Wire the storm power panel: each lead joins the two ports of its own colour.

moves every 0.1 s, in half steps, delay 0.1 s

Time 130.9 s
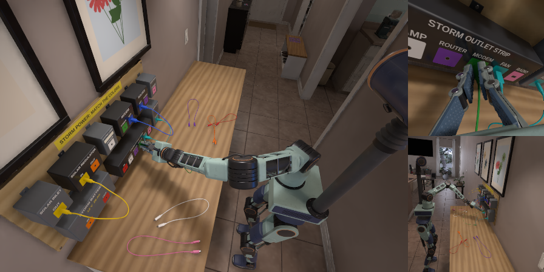C546 R433708428428538558518429569010e537633339

hold
hold
R490500503
R498500500502496504519
hold
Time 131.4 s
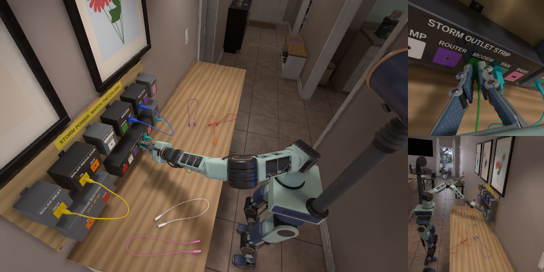C546 R433708428427537558518429568010e537633339

hold
R502500500
R506498498
R521490485e517490479
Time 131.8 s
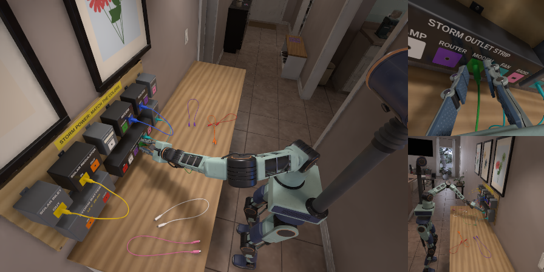C546 R433708428426536557518429568030e537632339

R542480470498502500520
R570476462
R590480465494506504500
R605490482483514511500
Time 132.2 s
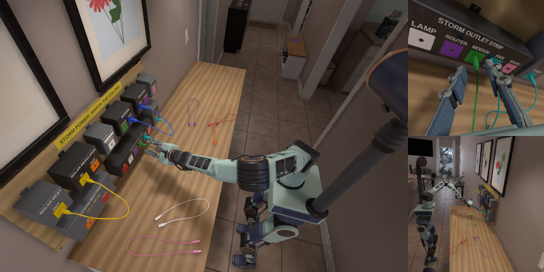C546 R445704421426536557519430569042e543627333

R608500502471524516500e542444496
R607514518465528518500e529448512
R604528526461530520500e514452531
R592544539461532522500e491466551
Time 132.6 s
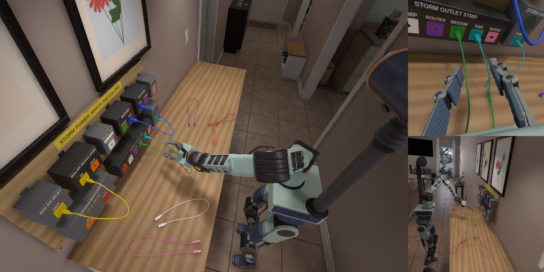C546 R471706422432541561542454578050e553611334

R575562548461532522500e468484564
R545576554461532520500e448506573
R523586559461530518500e439522582
R497582556467524516500
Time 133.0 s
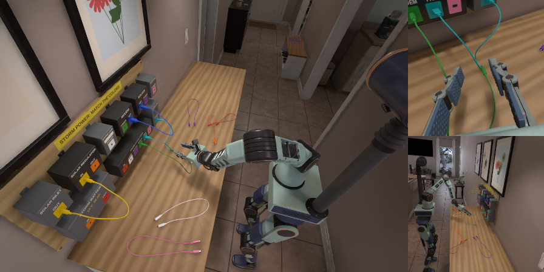C546 R482719432439548563563482575050e546611345

R479574555473520514500
R465558552484512507500
R461542548494504502500
R476520527498500500500
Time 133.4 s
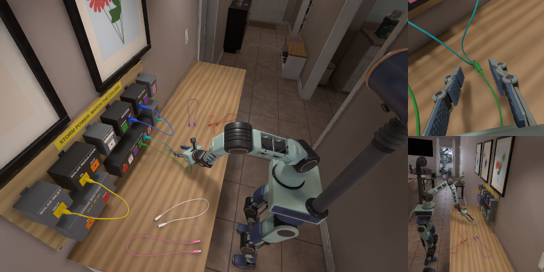C546 R475735445442553562573500568050e532622364

R492504508
hold
hold
R494514508500502500483
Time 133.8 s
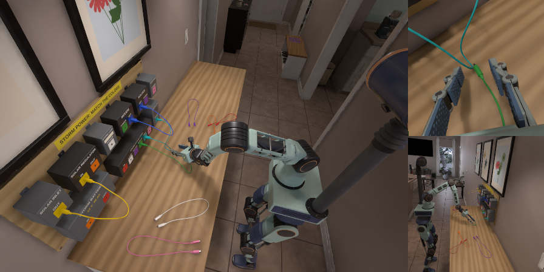C546 R474736446442553562573500568050e532622365

R487530517e482534505
R485536519e480538509
R487530517e485530513
R491526513e489526513
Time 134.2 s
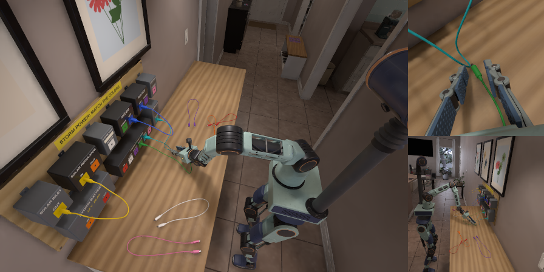C546 R471742450443553563574500567033e528630367

R494522506e492520506
R496512502
hold
hold
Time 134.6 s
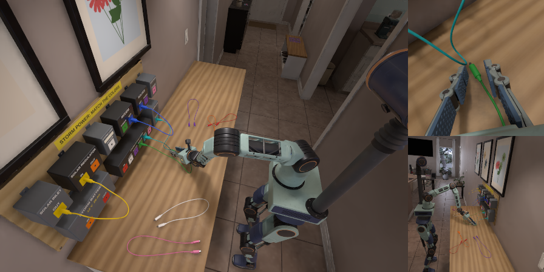C546 R470745451443553563574500568032e527632368

R500504500500500500468
hold
hold
R502502502
hold
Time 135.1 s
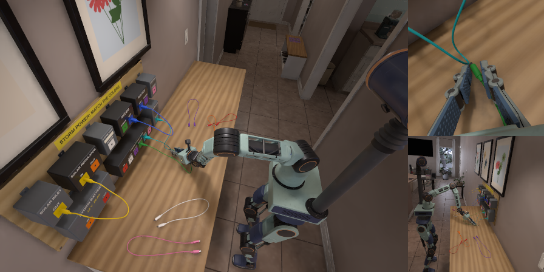C546 R470745451442553562574500568011e527632368

hold
hold
hold
R508490492
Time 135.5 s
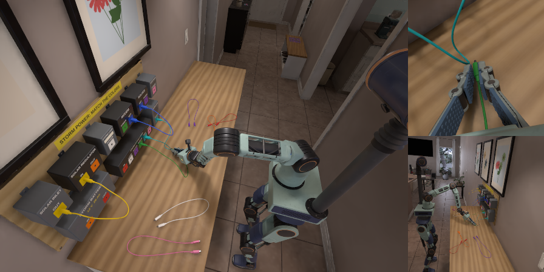C546 R470745451443553563574500568010e527632368

R521474477
R530454464506502500500
R530442460514504501500
R528436462524506501500e532496398
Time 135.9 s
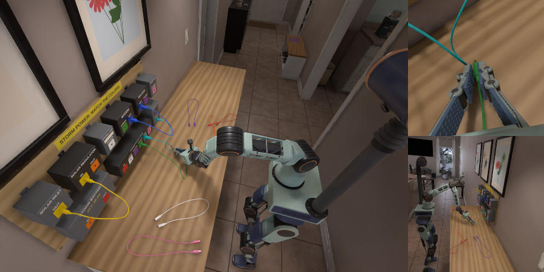C546 R475738446443551564574498567010e532626359

R526432464532506502500
R524428463538506502500
R524428465538506502500
R518428463536504500500
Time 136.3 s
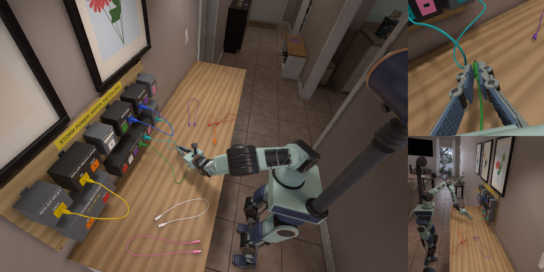C546 R481724438445534576577484562010e541628336

R510426461536502496500
R496424458534498492500
R484424457529494488500e546488457
R474424457527490482500
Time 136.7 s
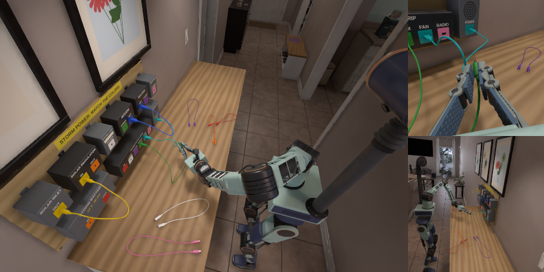C546 R482707429446517583575465556010e551627324

R461420452527486476500
R451418453522484473500
R441418451520482469500
R437418451520480467500
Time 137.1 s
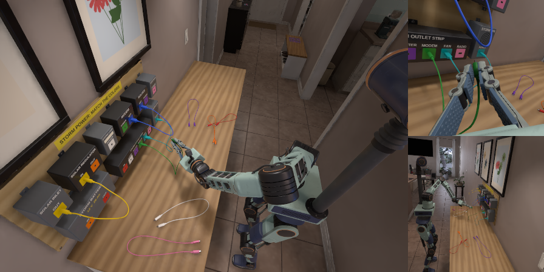C546 R473689419440513579560442555010e561615323

R437418451520478465500
R435416450522478465500e537448516
R437418449520478467500e533456518
R433422454520480467500e522460527
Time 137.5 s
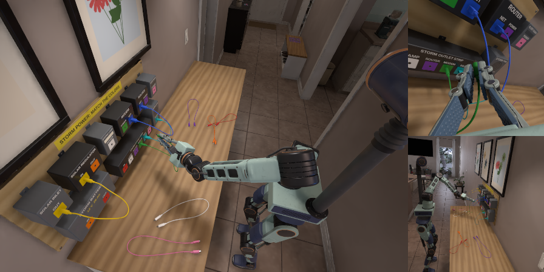C546 R459671408433519572533421552010e569604327

R434436468516484473500
R425454482513488481500
R418478501507492490500
R434496510
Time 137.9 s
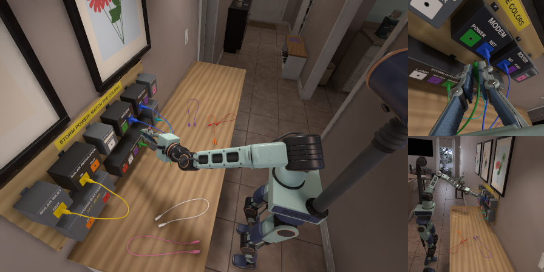C546 R443659402430525567513412546010e564601334

R470502508
hold
hold
hold
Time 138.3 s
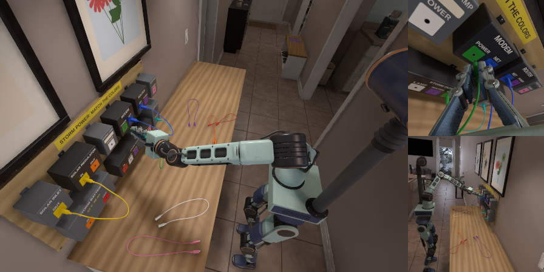C546 R437659403429525566512412546010e562602335

hold
hold
hold
hold
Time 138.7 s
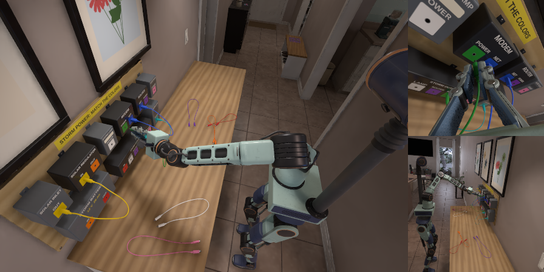C546 R437659403429525566512412546010e562602335

hold
hold
R490504509500500498500
R483506513
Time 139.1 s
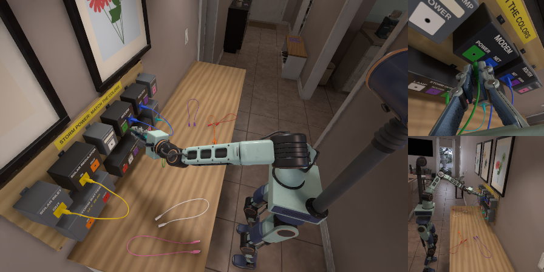C546 R437659403429525566512412546010e561603336

R483506511
R488502505
R490500503
R490500503
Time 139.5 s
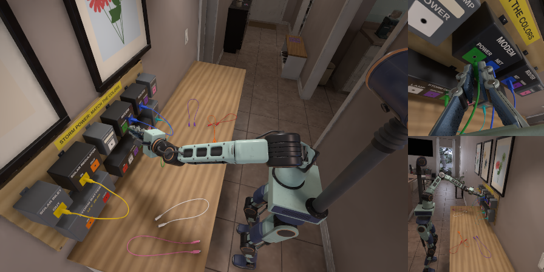C546 R434660405429525566511412546010e558604337

R488500503
R488500503
R488500503
R486500503
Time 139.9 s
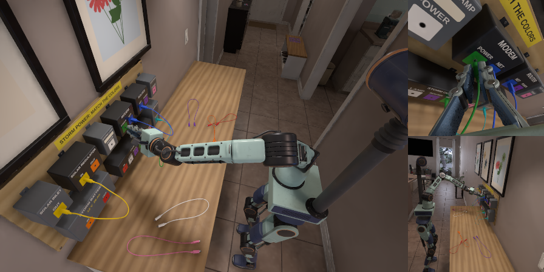C546 R431660406430525566511412546010e556605338

R482500505
R480502507
R476502507
R476502507
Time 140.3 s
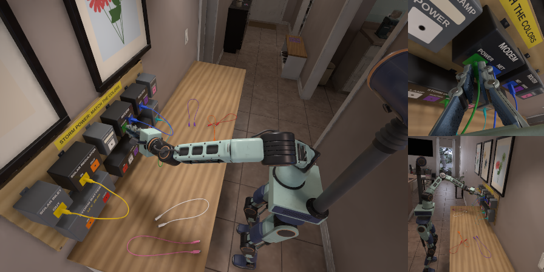C546 R430659406430526566511412546010e555605339

hold
R480502507
hold
hold
R490500505
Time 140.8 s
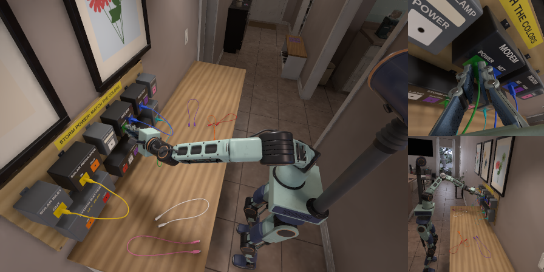C546 R429659406430526567511412546010e554606340

R498500502500496500519
R500500502
hold
R500500498
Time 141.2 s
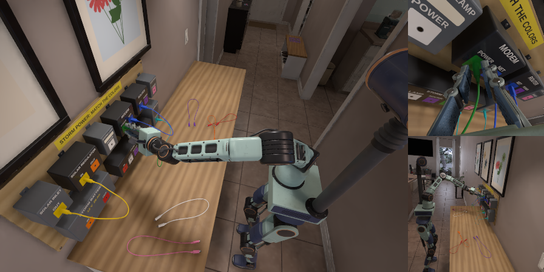C546 R429659407429526566510412546030e555605339

R504498496
R521492481
R544486465500502502500
R570486460498504502500e559468477
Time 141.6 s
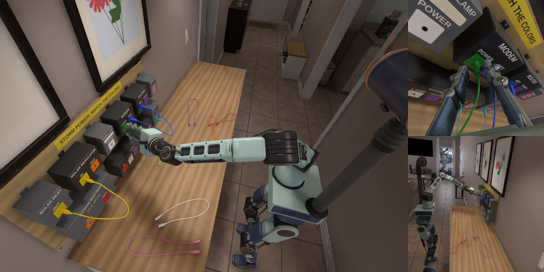C546 R434658403429525566511412546030e560602337

R586492469494508500500e567460486
R594504503484520503500
R592520537472530506500
R589530557468536506500
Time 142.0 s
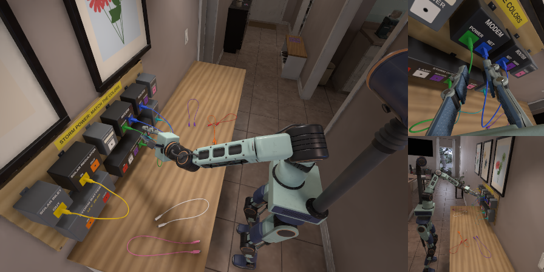C546 R454659402437532571520418554030e572593338

R592534563466540506500
R588538563464540506500
R586542565464540506500
R582548565466540506500
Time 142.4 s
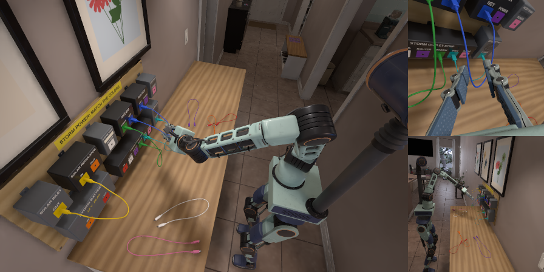C546 R473667416457548576541436565030e576586348

R576554564466538506500e498484538
R572556564466538506500e492488541
R572560566464538506500e489490547
R570562564464538506500e485492549
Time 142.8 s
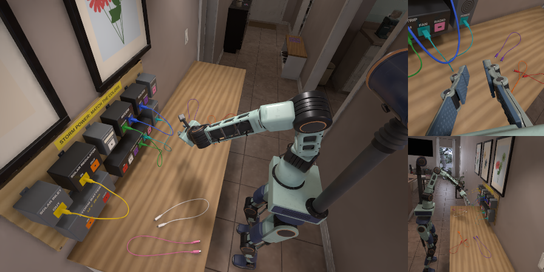C546 R490680430475566571563455564030e575583357

R568564564466538506500
R566566564466538506500
R564568564466536506500
R566570566464538506500
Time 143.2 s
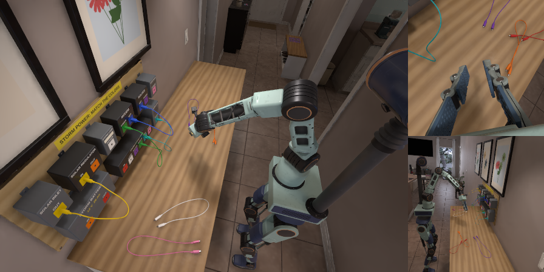C546 R504695444490582557582474552030e570583369

R566570564464538506500
R564566562466536506500
R566566562466536506500
R568566564464538508500e486520601
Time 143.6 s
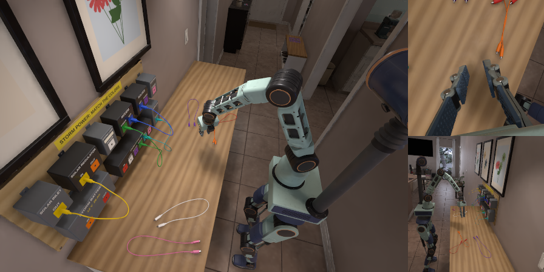C546 R518710457500594535594489531030e565585388

R568566566464538508500
R568564560466538506500
R563566558470536506500
R542570540480524505500
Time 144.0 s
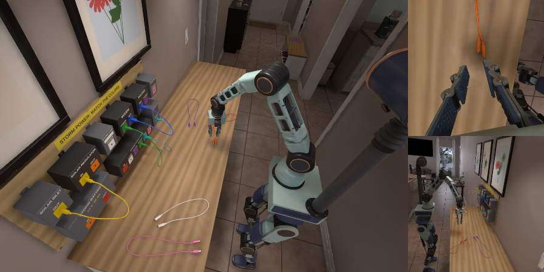C546 R531722469501599512600498508030e563590406

R523568519490512505500
R508540506
R502512502500500500500
R502500500
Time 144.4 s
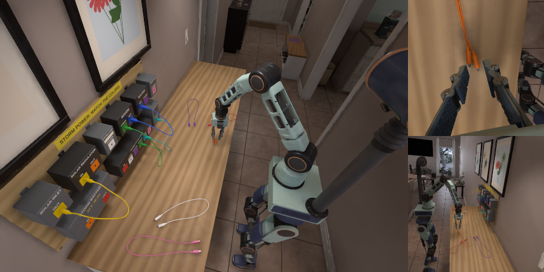C546 R535734473500600505600500500030e562597421

hold
hold
hold
R499514484500500500488
R498530470
